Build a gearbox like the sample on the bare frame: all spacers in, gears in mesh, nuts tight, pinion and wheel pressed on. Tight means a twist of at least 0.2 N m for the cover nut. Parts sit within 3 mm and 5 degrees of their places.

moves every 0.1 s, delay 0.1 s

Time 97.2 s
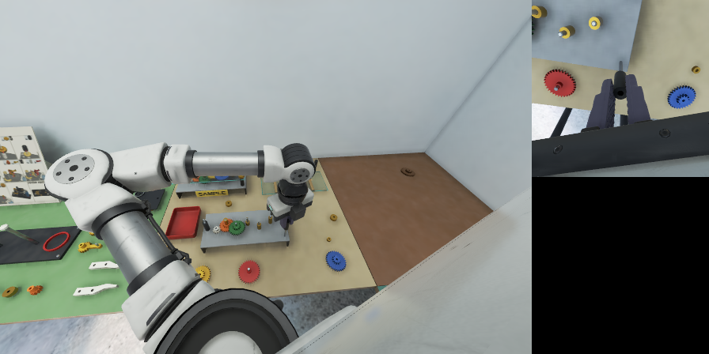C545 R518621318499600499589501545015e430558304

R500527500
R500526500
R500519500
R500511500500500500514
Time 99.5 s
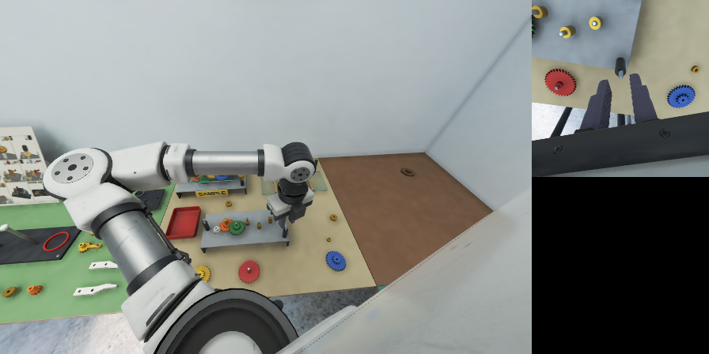C545 R518620318499600499589501545023e430557304

R500500499 B486517476
B480526465
B475533456
B472537451
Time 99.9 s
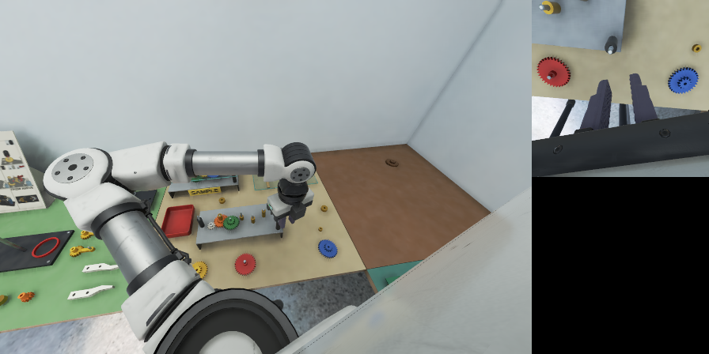C545 R518620318499600499589501545023e429557304

B471538449
B472537451
B475533456
B480526464
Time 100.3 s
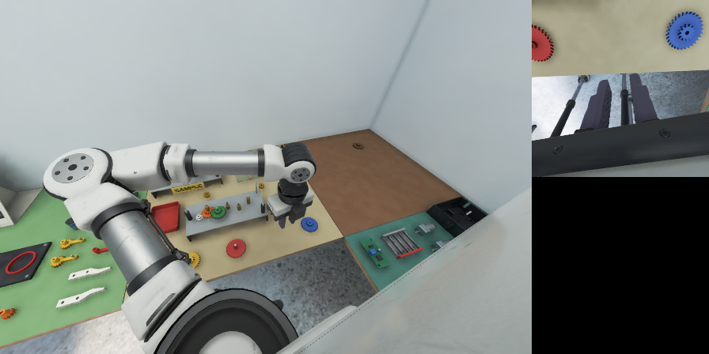C545 R519620318499600499589501545023e429557304

B486518474
B492509486
hold
hold
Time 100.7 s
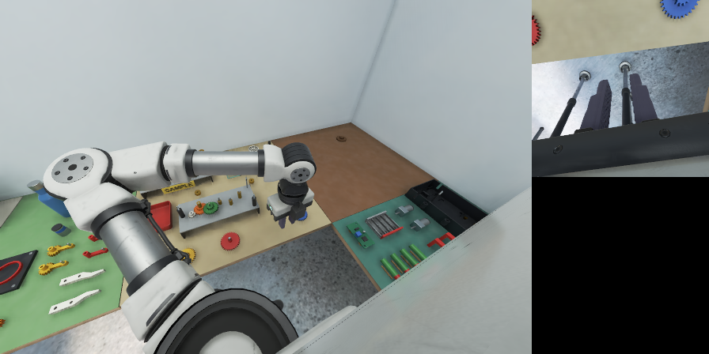C545 R519620318499600499589501545023e430557304

hold
hold
hold
R489497500
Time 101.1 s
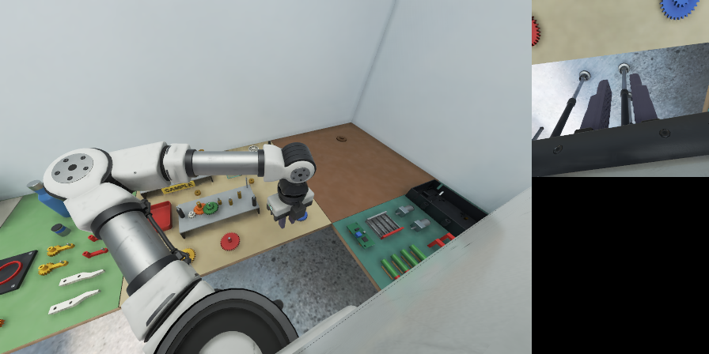C545 R519620318499600499589501545023e430557304

R475496501500499500500
R461502501500498500500
R452510501500498500520
R448514499500498500500
